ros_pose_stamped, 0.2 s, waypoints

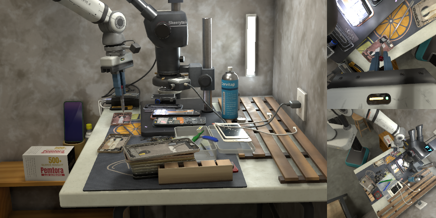R 57 717 106, 4 4 -100, 23 -97 -3, 10. Camera 1230 -196 450, -70 66 -27, 69 72 -4
pose: {position: {x: 0.0571, y: 0.7170, z: 0.1064}, orientation: {x: -0.993, y: -0.115, z: -0.022, w: 0.017}}
gripper: {position: 0.0097}

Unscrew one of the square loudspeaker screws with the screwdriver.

pose: {position: {x: 0.0572, y: 0.7181, z: 0.1066}, orientation: {x: -0.991, y: 0.134, z: -0.016, w: 0.024}}
gripper: {position: 0.0006}
